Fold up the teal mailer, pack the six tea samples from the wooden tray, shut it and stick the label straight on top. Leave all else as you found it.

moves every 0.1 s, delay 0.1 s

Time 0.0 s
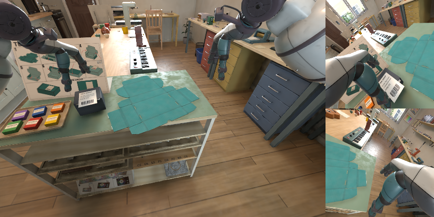C542 R553557373500600500504500600119t521486652i530630654m506630655e638554288 L413566369500600500495500400119t522514652i530370654m506370654e350577272 E502542

hold
R500498488t500503501i500497501m500496500 L510498493t500497501i500503501m500504500
R499495468t500504501i500495501m500495500 L526495483t500496501i500505501m500505500
R499493454t500505501m500495500 L537492475t500496501m500505500e506498511
R499492451t500504501i500495500m500495500 L540491473t500496501i500505500m500505500e501488509
R499495464t500506500i500496500m500495500 L528495481t500494500i500505500m500505500e500487507
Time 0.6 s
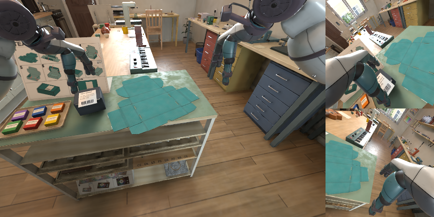C542 R553555359500600501504499600113t522491653i530624655m506625654e641554284 L424564362500600500495500400114t522510653i530376655m506375654e351577275 E502542

R498498484i500496500m500495500 L512498492m500505500
Rt500504500i500496500m500495500 Lt500496500i500505500m500505500
R499501502t500504500i500496500m500495500 Lt499496500i500504500m500505500
Rt500505500i500496500m500495500 Lt499495500i500504500m500505500
Ri500496500m500495500 Lt500495500i500504500m500505500
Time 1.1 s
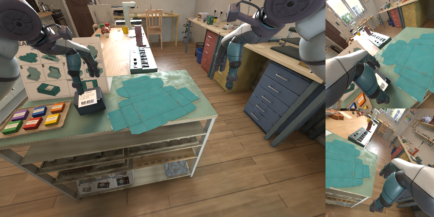C542 R552554353500600500504500600099t522498653i530617655m506617654e644553281 L430563358500600500495500400099t521502653i530384655m506383654e352574276 E502542

Rt500504500i500496500m500495500 Lt500496500i500504500m500505500
Rt500505500i500496500m500495500 Lt500496500i500504500m500505500
Ri500496500m500495500 Lt500496500i500504500m500505500
R500497500t500504500i500496500m500495500e498499501 L500497500t500496500i500504500m500505500e501498500
R500491500t500504500i500496500m500495500e496499502 L500492500t500496500i500504500m500505500e502495500
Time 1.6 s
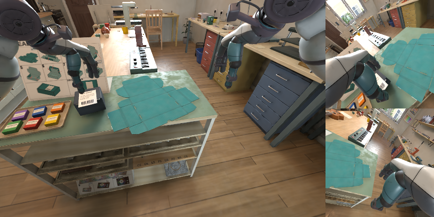C542 R552554353500600500504500600085t522505653i530611655m506610654e644553281 L430563358500600500495500400085t521496653i530389655m506390654e351574277 E502542

R500486500t500504500i500496500m500495500e495497502 L500487500t500496500i500504500m500505500e503491500
R500483499t500504500i500496500m500495500e494493502 L500483500t500496500i500504500m500505500e503487500
R500479499t500504500i500496500m500495500e494489502 L500478499t500496500i500504500m500505500e503483500
R500475500t500504500i500496500m500495500e494486502 L500475499t500496500i500504500m500505500e503481501
R500472500t500504500i500495500m500495500e493484503 L500472500t500496500i500505500m500505500e504479503
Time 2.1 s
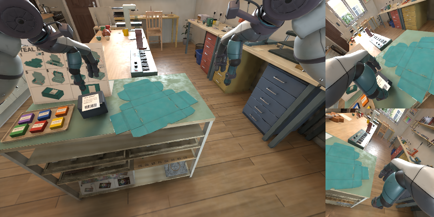C542 R552553355500600500504500600073t522511653i530605655m506602654e641559284 L430562360500600500495500400073t521490653i529396655m506398654e353577279 E502542

R500473500501500500500t500504500i500495500m500495500e494483502 L500473500t500496500i500505500m500505500e504479502
R500477500t500504500i500495500m500495500e496482500 L500477500501500500500t500496500i500505500m500505500e502480499
R500479500t500504500i500495500m500495500e497483500 L500479500t500496500i500505500m500505500e501481498
R500478500t500504500i500495500m500495500e496482501 L500478500t500496500i500505500m500505500e502480500
R500479500t500504500i500495500m500495500e497482500 L500479500t500496500i500505500m500505500e502481500
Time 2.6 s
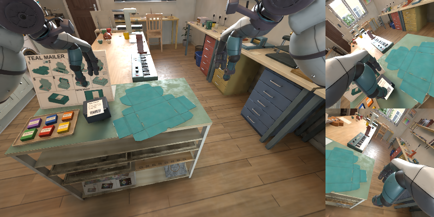C542 R552551357500600501504499600060t522516653i529598655m506595654e639561288 L430560363500600501495501400060t521484653i529403655m506405654e355577283 E502542

R500481500t500504500i500495500m500495500e497483500 L500481500t500496500i500505500m500505500e502482499
R500481500t500504500i500495500m500495500e497484499 L500481500t500496500i500505500m500505500e502481499
R500479500t500504500i500494500m500495500e496482499 L500478500t500495500i500506500m500505500e502480499
R500477500t500505500i500494500m500495500e497480499 L500477500t500495500i500506500m500505500e502478499
R500478500t500505500i500494500m500495500e497480498 L500478500t500495500i500506500m500505500e501479498
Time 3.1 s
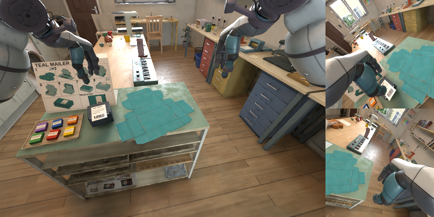C542 R553551360500600501504499600046t522522653i529589655m506587654e637563291 L430560366500600501495501400046t521478653i529411655m506413654e356578285 E502542

R500478500t500505500i500494500m500495500e497481498 L500479500t500495500i500506500m500505500e501479497
R500478500t500505500i500494500m500495500e497480497 L500478500t500495500i501506500m500505500e501478497
R500477500t500505500i500494500m500495500e498479496 L500477500t500495500i501506500m500505500e501478496
R500479499t500505500i500494500m500495500e498479495 L500479499t500495500i500506500m500505500e501478495
R500478499501500499500t499505500i500494500m500495500e498479495 L500478499501500500500t500495500i500506500m500505500e501477495
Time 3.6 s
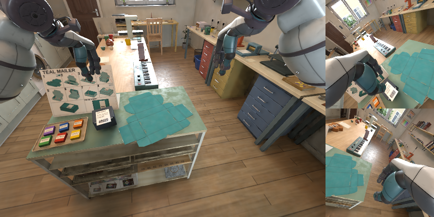C542 R553552365500600501504499600030t522529653i529580655m506579655e636565294 L430561370500600501495501400030t522471653i530420655m506421654e357579289 E502542

R500480500t499505500i500494500m500495500e497480495 L500479500t500495500i500506500m499505500e501478494
R500480500t500506500i500494500m500495500e497480494 L500480500t500494500i500506500m499505500e502478494
R500480500t500506500i500494500m500495500e497480493 L499481500t500494500i500506500m500505500e503478494
R500481500t500506500i500494500m500495500e496481492 L500481500t500494500i500506500m500505500e503479493
R500485500t500506500i500494500m500495500e496483490 L500484500t500494500i500506500m500505500e503479492
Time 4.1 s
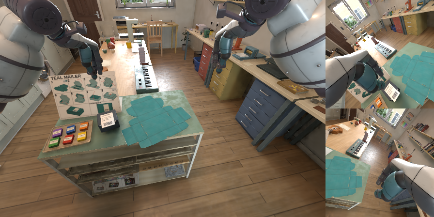C542 R553555372501600502504498600014t522537653i529571655m506572655e634568298 L430564377500600501495501400014t522463653i530429655m506428655e358581292 E502542

R500490500499500500500t500506500i500494500m500495500e496485488 L500490500499500500500t500494500i500506500m500505500e503481490
R500496501t500506500m500495500e496493492 L500497501t500494500m500505500e503489492
R500501502t500506500e496501497 L500501501499500500500t500494500e503498497
R500506502499500500500t500506500e497506500 L500505501t499494500i500501499
Rt500506500 Lt499494500
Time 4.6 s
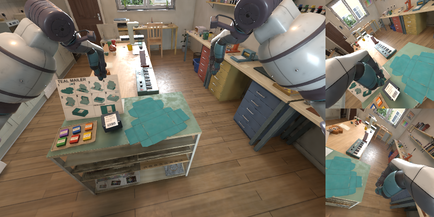C542 R554562379500600500504500600000t522546654i529565655m506565655e632572301 L431571384500600499495499400000t522454654i530436655m506435655e360583296 E502542

Rt500503499i500498499m500499499 Lt500498499i500501499
Rt501511496i500492497m500496498 L500498499t501489496i499507497m500504498
Rt501516494i500489495m500495497 Lt502480492i499514494m501507496
Rt502521492i500486494m500494497 Lt504471487i499519491m501509495
Rt502512496i500491496m500498499 Lt503480492i499515494m501505498 B501498501
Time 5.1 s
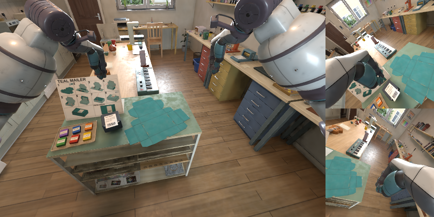C542 R554561379500600500504500600000t521551653i530564655m506562653e632573301 L431570384500600500495500400000t521448652i530436654m506439653e361584296 E502542

Rt501504499i500497499m500501501 Lt502489495i500509496m500502499 B505494504
Rt500499499i499499499m500502501 Lt502496498i502504498m500499500 B509489508
Lt501502500i502500500m499497501 B514483511
Rt500500499i500499499 B518478514
Lt500501500 B521474517
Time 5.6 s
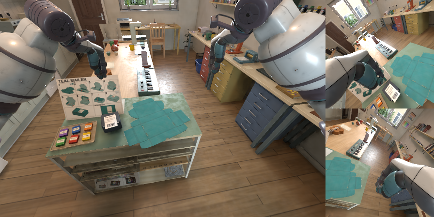C542 R554561379501600500504500600000t521549652i530564654m506563654e632573300 L431570384500600500495500400000t521450652i531435654m506438653e360584296 E502542

Ri500499500 B523471519
Rt500502500 Lt501492497i499506498m501503499 B526468521
Rt500503499i499497499 Lt503479492i499514494m501507497 B528466523
Rt502514495i499490496m500496498 Lt504470486i499520490m501510495 B529464524
Rt501507498i500495498m500498499 Lt503478491i499515493m500506497 B529464523
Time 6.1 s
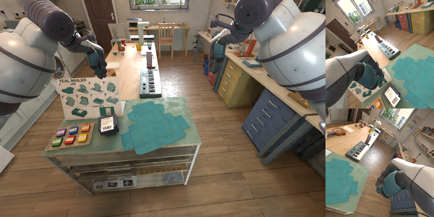C542 R554561379500600500504500600000t521550652i530564654m506563654e631572298 L431570384500600500495500400000t520448651i531437654m506439653e359584296 E502542

Rt501501500i500499500m500501500 Lt503487494i501510496m500503498 B528465523
Rm500501501 Lt503494497i505505498m500500499 B527467522
Lt501503500i500499500m500498501 B526468521
Rt500501500 Lt500505501i499498501m500497502 B523471519
Li500498501m500498501 B520475517
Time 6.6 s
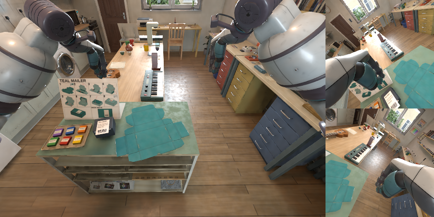C542 R554561379500600500504500600000t521550652i530565655m506563654e631572298 L431570384500600500495500400000t520449650i531436654m505437653e359583295 E502542

B517479514
Lt501493498i500506498m500503499 B513484511
Lt503479492i499515494m501507497 B509489507
Lt505469486i498521489m501510494 B504495503
R498498498t501502500 Lt504475489i498517492m501508496
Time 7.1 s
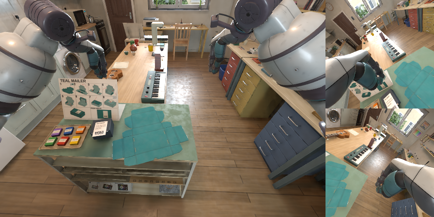C542 R554561379500600500504500600000t520550652i530565655m506563654e631572300 L431570384500600500495500400000t520447650i532438654m506438653e360583295 E502542

Lt503484493i499511494m501505497
Lt502492496i500507497m500502499
Ri500498499 Lt500504501i495496502m499500500
Lt500511503i498494503m499498501
Ri499497499 Lt500510503i499495502
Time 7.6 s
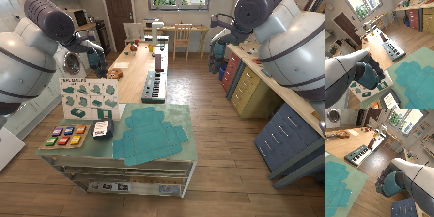C542 R554561379500600500504500600000t521550653i530565655m506563654e632572301 L431570384500600500495500400000t519442648i532439653m505437653e361583296 E502542

Lt501510503i501495502
Lt500508502
Ri500497499 Lt501496498i500504498m500502499
Lt503481493i498514494m501506497
Ri500498499 Lt505469487i497521490m502510495 E504509
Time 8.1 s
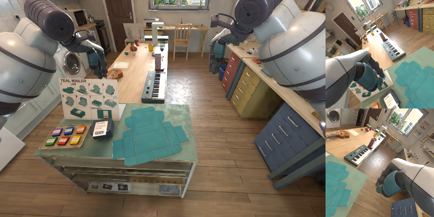C542 R554561379500600500504500600000t521550653i530565655m506563654e632572301 L431570384500600500495500400000t519450650i532437654m505437654e361583296 E502542

Lt504473488 E513529
Lt505476489m501508496 E522548
Lt507477488 E524552
Li504518491m500508495 E518537
Lt506478488i506517492m501507496
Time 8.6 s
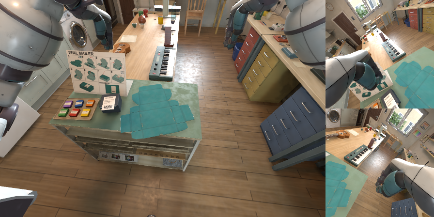C553 R566557376500600500512500599000t521550653i530565654m506563654e638569291 L444566392500600500487500401000t516445648i525436654m504437654e367580309 E507553

Lt506479488m501507496
Lt505481489m502506497
Lt502489492i497504498
Lt501494496
Lt501494496i499502499
R499504501 L500504500t500496498i499501500m501503498
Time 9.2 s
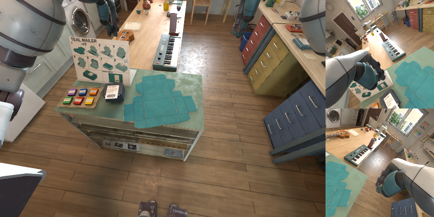C555 R569557375500600500515500599000t521550653i530565654m506563654e639568289 L448566393500600500485500401000t520434642i534446650m504440652e369579313 E508555

R493517507500498500500e505497495 L499518498501498500500t499502500i499498502m501501499
R487533513501497500500e504501495 L497535496501496500500t498508503i500494504m501499500
R482544518502496500500e498515497 L496548495501495500500t498514505i500492504m501497501
R479551521502495500500e492525500 L496556495501495500500t497520507i500489504m500495502
R479553522502495501500e489526500 L496557495502495500500t497519507i501491503
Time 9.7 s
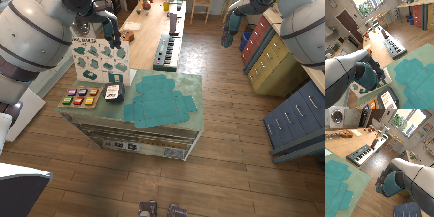C555 R563572381501600501510499600000t521550653i530565655m506563654e639570288 L447582392500600501491501400000t520436642i534441653m505439653e365585306 E508555

R479554521502495501500 L496558495502495500500m500496502
R480554520502495500500e484533499 L497558494502494500500t497527507i502491503m500495502
R481555519502495500500e483535499 L497559494502494500500t497524507
R482556518502495501500e486530497 L497558496502494500500t497524507
R484557517502495500500 L497558497502494500500t499511503i499499500m500499501
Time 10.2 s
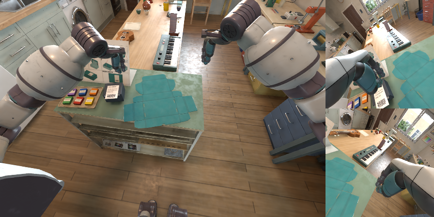C555 R552601392500600503500497600000t521550653i530565655m506563654e631586288 L445614389500600504502504400004t517457648i535432657m505434655e360596292 E508555

R486558516503495500500 L498558496502495500500t501505502i498501499
R486559514503495501500 L499559496502495500500t502503502i498502500m500501500
R488560511502495501500e490523492 L499559496502494500500t502504502i498502500e505520482
R489560511502495500500e490521492 L499557497502494501500t503490498i498511496m501505497e506519484
R490560511503495500500e488522492 L499550497502495501500t504476493i497519491m501509495
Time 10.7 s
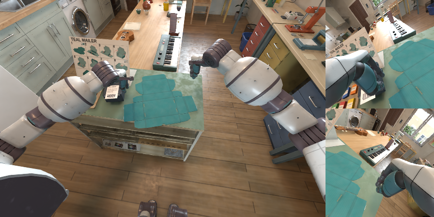C555 R545632400499600505491494599000t521550653i530565655m506563654e625599286 L444646388499600507512507401011t519465651i533433656m505434655e361608281 E508555

R491559509502495500500e488522493 L499540498502496500500t505468489i497523489m502512494
R492552508502496501500e488519494 L499521499i498513492
R494542507502497501500e490515496 Lt503487495i499509495m500503499
R497523504 L500499500t503494498i503506497m499500500
Lt502501500i504502499m499498501
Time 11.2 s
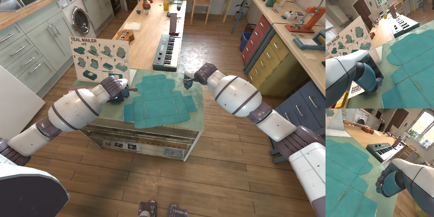C555 R540659405499600508483492598000t521550653i530565655m506563654e618609283 L443659387499600509517509402000t519451648i530441653m506441652e364613276 E508555

R500500500501500500500 L500500500t500508502i499496502m500496502
Lt500512503i499494503m500495503
R500502499 L500502500t500510503i500495502m500497502
R500507500 L501507500t502492498i499507497m500503499
R499514500 L502514500t503476492i499517492m501508496
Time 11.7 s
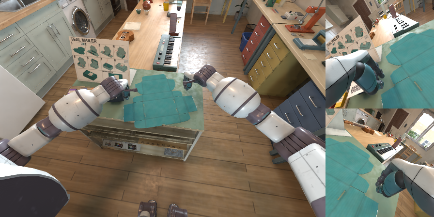C555 R540660405498600509483491598000t521550653i530565655m506563654e618610283 L443660387499600509517509402005t520462651i531436655m505436654e364614276 E508555

R499520500 L503519500t504470489i498519490m501510494
R500519501 L503520501t503481493i498512494m501505497
R500516501 L502517501t502491497i497505497m500502499
R499512500 L501512500t502499499i500503498m500499500
R500510499 L500508500t500507502i496495502m500498501
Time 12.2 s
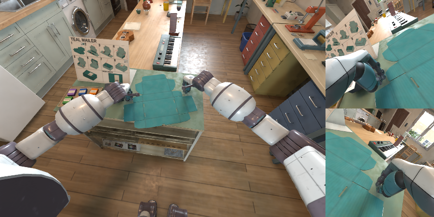C555 R540669405498600508483491598000t521550653i530565655m506563654e615613282 L444669387499600509517509402000t520448648i535443652m506441652e366617274 E508555

R500507498 L501507499t500513503i498493503m500496502
R499504495 L505504496
R500503492t501504498i500495498m500499499 L509502494t500508502
R505503491500501500500t503516494i500487495m501495497 L512502496499501500500t502491498i499508496m500503498
R513503491500503500500t504527488i499479491m501491495 L514503500499503500500t504478493i498517492m501508496
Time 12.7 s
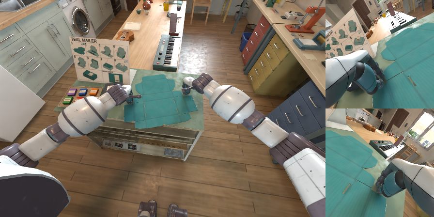C555 R540671403498600509483491598000t520552652i530565654m506563654e616615280 L447671386499600509517509402001t519458650i532436655m506437654e368619274 E508555

R521502489500504500500t504526488e515497487 L519502503500505500500t505473490i498520490m501510495e508503508
R527502486500505500500t503518492i500485494m500494497 L524501504500505500500i498515492e510503510
R529501485499506500500t505520490i502482492m500493496 L527501504500506500500
R529501484499506500500t506527486i501477489m501491495 L527501504500506500500t506479492i502516492
R528501484500506500500 L526502504500506500500i503517492
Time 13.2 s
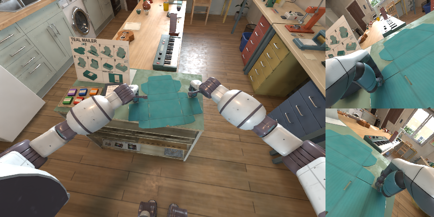C555 R552671396499600509492491599000t520555651i531564654m506562653e623614272 L458671388500600509508509401000t518451649i526440652m506441652e372621278 E508555

R527501484500506499500t505527487 L526502503500506500500t507478492
R527501484499506499500 L527502503500506500500t504507504i503495502m500495502
R527501484499506500500t506528487 L528502503500506500500t503503504
R527501484500505500500 L528502503500506500500e514504512
R527501484500505500500e517493482 L528503503500505500500t503501502e514503512
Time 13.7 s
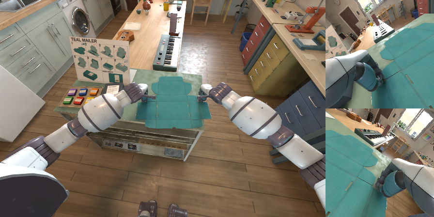C555 R567672387500600509503491600000t520555651i530564654m507562653e632613261 L472670389500600509497509400000t518451651i530436654m506437654e381625283 E508555

R526501484500506500500e516492482 L528504503500506500500t503499501
R526501485499506499500 L528504503500506499500
R525500485499506499500 L529504502500506499500t503499501
R525499484500506500500 L529504502500506500500i500501500
R525500484500505500500 L529504502500506500500t504490497i499510497m500505498
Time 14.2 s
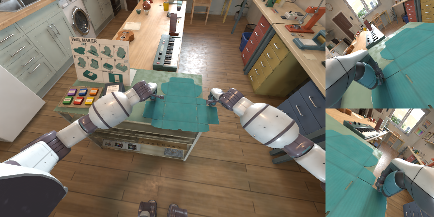C555 R580672378501600509514491599000t520555651i530564654m507562653e640610251 L487670391501600509486509401000t518449652i530435655m506435655e388626289 E508555

R523500485500505500500 L528504502500505500500t506478491i499519492m500509496
R519500488500505500500 L523504502500504499500t507470486i499523489m501512494
R515500494500503501500t504521491i499483492m499494497 L516500502500503499500
R517498508500501505500t503514494i500488495m499496498 L508486501501503499500
R519498520501500511500t502506497i500493497m499499500e507489503 L506473499502504498500e493491506
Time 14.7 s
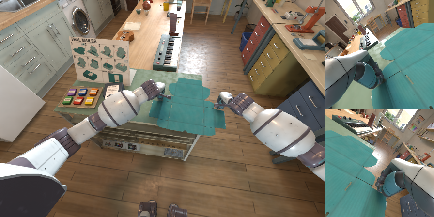C555 R591671372500600509521491597000t520555651i531564654m506562653e645607242 L498670391502600508478509403000t518446651i529438654m507437654e396628294 E508555

R515500524503499519500t501499499i499498499m499502501 L512474489506509494500
R510503522504499526500t500495500i499500500m499503501 L521486477510515490500
R507504518504499527500 L526496470512519488500t506479491i500515493m500508496
R506501517505499526500i500500501 L528498469512520487500t505486494i501510495m499505497
R505503517504499524500m501500500e498501504 L527501470512520487500t504493497i501505498m499502499
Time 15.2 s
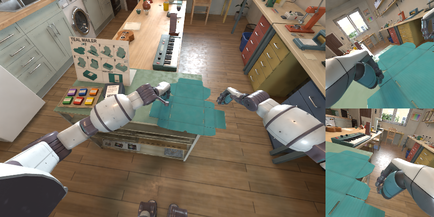C555 R595672383462592514522495597000t519550651i531564655m504565654e648602243 L509660382520596521459528413000t518446651i530438654m506437654e389627289 E508555

R505504517504500522500t502513496i500491496m501495498e490513504 L526503472511519488500t502501499i500500499m499500500
R504504516504500521500t504525490i499482491m501491496e481526502 L524503474510517488500t501505501i500498501m500498501
R504505517504500522500t504530487i498480490m501490495e467542502 L527502472511519487500
R504508518504499526500t503520491i497487494m501494497e454551508 L531504467513522486500m500499500
R504509519504499529500t502508496i497495497m501497498e448547519 L533504466515524484500t501496499i499503499m500502499
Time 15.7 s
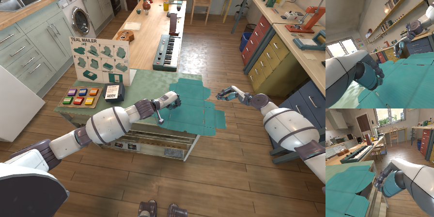C555 R596672393428567518522498597000t518559648i531561653m505562653e640612245 L525660367548583528441555440000t519450652i532436655m505435655e382627281 E508555

R504508521505500530500t503501499i501497499m501498499e447535530 L535503465515525483500t503482493i499512495m501507497
R501507517504500523500t500493501i498503501m500501500e459521529 L534503467514525484500t505471486i498520490m501510494
R499505508502500511500t500490502i499505502m500502501e480508516 L531504469513523486500t504474488i497518491m501509495
Ri500504502 L523504477509517489500t504483492i500512494m501505497
Rt500492502i501504502m499502501 L511501488504509494500t504491496i503508497m501502499
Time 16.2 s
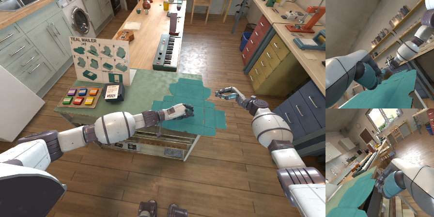C555 R597674400408534520522500598000t519555648i532563654m505564654e618628256 L543660348578559521444581484000t519445650i531438654m505438653e384623289 E508555

Lt501499499i498500500m500500501
Rt501510497i499492496m500496498 L500501500500501500500t500506501i498495502m499498501
Rt500492502i499501500m501501501 Lt500506502
Rt501493503i499502501m501501501 Lt500505501i500497501
Rt501493503
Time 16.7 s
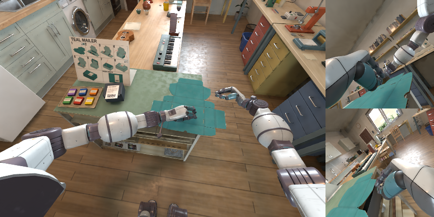C555 R597674400408534521522500598000t519549650i532564655m505564654e618628256 L545661347581556518446583488000t519450651i532435655m505436654e387622293 E508555

Ri499500500 Lt502489496i499508497m501504498
Lt504476491i498517493m501509496
Rt501502500i499499499 Lt505470487i498520490m502511495
Rt501502501m500499500 Lt504480491i498514493m501507496
Rt501502501 Lt503489495i500509496m501504498
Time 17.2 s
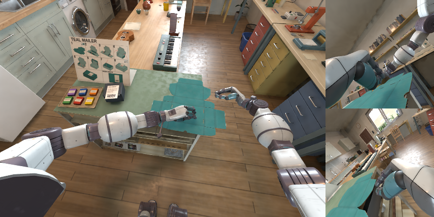C555 R597674400408534521522500598000t520545652i531565655m505565655e618628256 L545661347581556518446583488000t517445649i527437654m505438654e387622293 E508555

R500503501t501503501 L501503500t504496498i505506498m500502499
R496514504500499500500t501505500i499499499m501500499 L501514501500499500500t501504501i498499500m500499500
R491525508500498500500t501503499i499497499m501499499 L501525502500498500500t500508502i498496502m500498501
R483524509t502515495i499489496m501495497 L500527502500498500500
R475514509500499500500t504526488i499481492m501491495 L499522503i500498501
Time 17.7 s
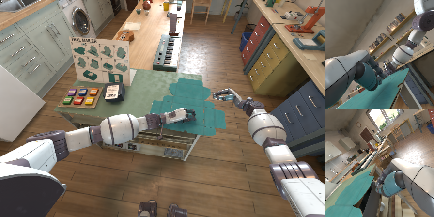C555 R594681402408534519520500598000t521549653i530565655m506564654e614629261 L545668348581556519446583487000t519448649i532435655m505436654e389625292 E508555

R469506507t503520492i499485494m500494497 L500518500t501497499i500504498m500501499
R469500507t502511495i499492496m500498499 L500520499t502488496i499513494m501506497
R477492505t500503499i498497499m500501501 L501518500t501496499i499510496m501505497
R489483504501500500500t500498500i500501500m500503501e510500491 Lt501506502i499504499m500503499
R495475503505498499500m500502501 Lt500513504i499499501m500502500
